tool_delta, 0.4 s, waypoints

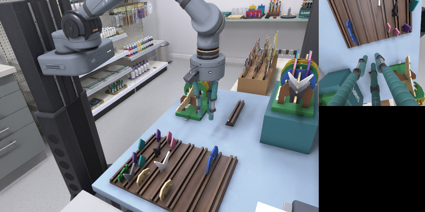R 123 405 635, 0 100 0, -100 0 5, 28. Base. Camera 1342, -5 49 87, 100 9 0

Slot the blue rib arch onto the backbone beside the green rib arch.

R614493523500500555500 B500500500
